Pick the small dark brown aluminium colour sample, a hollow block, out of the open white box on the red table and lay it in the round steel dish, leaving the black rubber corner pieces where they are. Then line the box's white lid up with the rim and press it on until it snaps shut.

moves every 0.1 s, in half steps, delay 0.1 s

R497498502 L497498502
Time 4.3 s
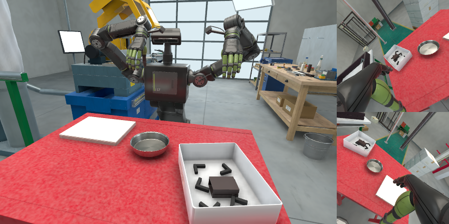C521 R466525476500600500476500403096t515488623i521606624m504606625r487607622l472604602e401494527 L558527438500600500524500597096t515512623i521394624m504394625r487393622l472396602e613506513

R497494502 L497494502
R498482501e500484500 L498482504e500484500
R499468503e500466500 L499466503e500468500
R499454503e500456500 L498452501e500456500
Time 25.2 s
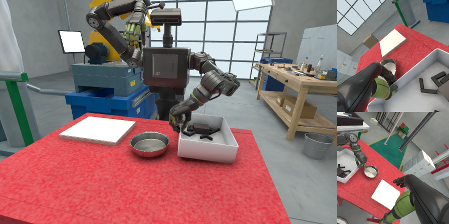C521 R466498476500600500476500403096t515488623i521606624m504606625r487607622l472604602e401468527 L510578407499600500598501481000t516462624i525448626m506449625r489457556l478458551e571544462

L498500492
L498500492
L498500492m499506497
L500502496
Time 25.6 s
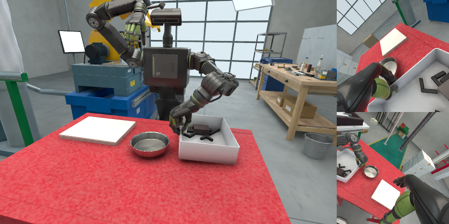C521 R466498476500600500476500403096t515488623i521606624m504606625r487607622l472604602e401468527 L510579405499600500598501481000t516462624i525448626m506449625r489457556l478458551e569544461

L500502500
L501504502
L499506503
L499506503
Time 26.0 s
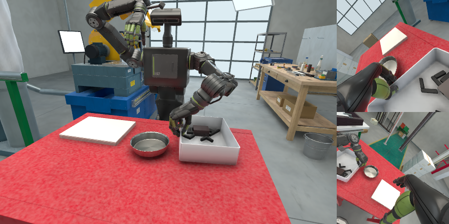C521 R466498476500600500476500403096t515488623i521606624m504606625r487607622l472604602e401468527 L510581404499600500598501481000t516462624i525448626m506449625r489457556l478458551e568544461

L499506503
L499506503
L500504504
L499496503
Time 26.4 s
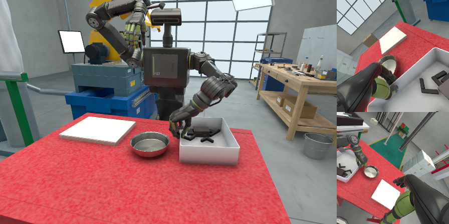C521 R466498476500600500476500403096t515488623i521606624m504606625r487607622l472604602e401468527 L510583404499600500598501481000t516461624i525448626m506449625r489457556l478458551e568544461

hold
hold
hold
hold
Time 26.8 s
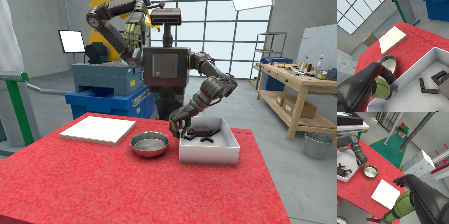C521 R466498476500600500476500403096t515488623i521606624m504606625r487607622l472604602e401468527 L510583404499600500598500481000t516461624i525448626m506449625r489457556l478458551e567544461

hold
L500498504t500486495i497508497m500504498
Lt500496498i499502499m500501499
Lt500501500i500499500m500499500
Lt500503500i501496500m500497500
Lt500505500i501494500m500493500
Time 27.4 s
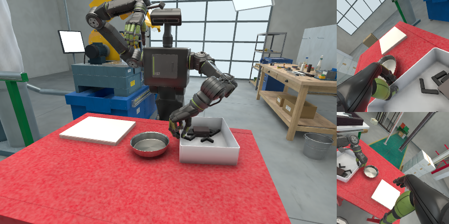C521 R466498476500600500476500403096t515488623i521606624m504606625r487607622l472604602e401468527 L510583404499600500598501481001t516463624i524446626m506448625r489457556l478458551e568545461

Lt500518500i500485499m500484500r500501502l500500503
Lt500520500i500483500m500481500r500502506l500501504
Lt499514500i499484500m500482500r500501504l501503506
Li499490500r500502506l501502503
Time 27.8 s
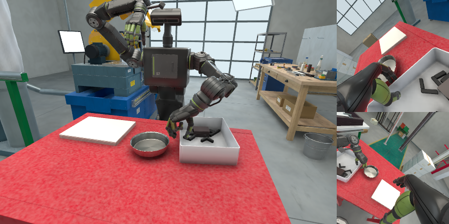C521 R466498476500600500476500403096t515488623i521606624m504606625r487607622l472604602e401468527 L510583404499600500598500480036t516481624i525430625m506430625r490458560l478459554e568545461

hold
Ll500500502
Lr500500502
Lr500500502
Ll501500501
L501494502
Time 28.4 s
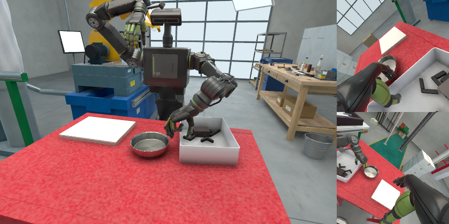C521 R466498476500600500476500403096t515488623i521606624m504606625r487607622l472604602e401468527 L510583404499600500598500480046t515484624i524423625m506423625r490460565l478460558e568545461

L501482502
L499466503
L499448503l500501501
L505440509
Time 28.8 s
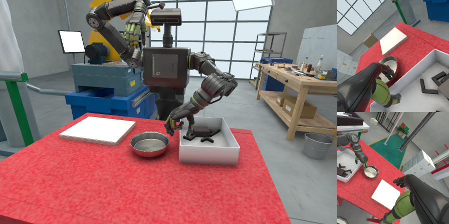C521 R466498476500600500476500403096t515488623i521606624m504606625r487607622l472604602e401468527 L510579404499600500598501481046t515484624i524423625m506423625r490460566l479460559e568543461

L522448527500498500500
L542468545502494499500
L556488558502492499500
L562496564500492500500
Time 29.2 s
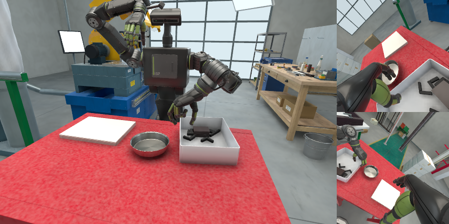C521 R466498476500600500476500403096t515488623i521606624m504606625r487607622l472604602e401468527 L515569409500600500598500483046t515484624i524423625m506423625r490460566l478461560e575541462

L563500566500490500500e588514549
L562504564502490499500e583506552
L560510565502490499500
L552516558502492499500
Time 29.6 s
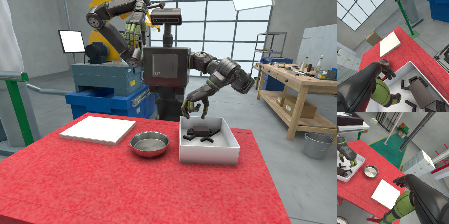C521 R466498476500600500476500403096t515488623i521606624m504606625r487607622l472604602e401468527 L529569422500600499599500490046t515484624i524423625m506423625r490460566l478461560e594545473

L531532535
L513544515
L502540503
L498526501500500500500
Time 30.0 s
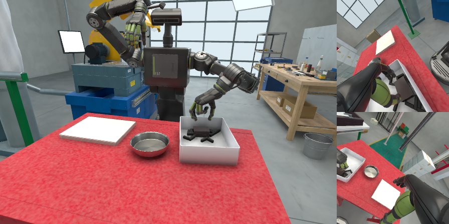C521 R466498476500600500476500403096t515488623i521606624m504606625r487607622l472604602e401468527 L537576430500600500600500493046t515484624i524423625m506423625r490460566l478461560e604547482

L498512504
hold
L499498503
hold
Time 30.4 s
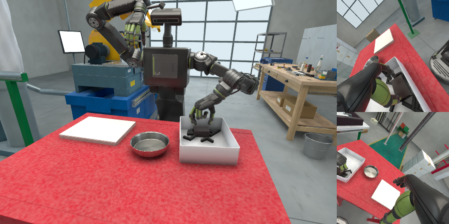C521 R466498476500600500476500403096t515488623i521606624m504606625r487607622l472604602e401468527 L537580430500600500600500493046t515484624i524423625m506423625r490460566l478461560e605548483

hold
L499502503
L499508503
L499510503
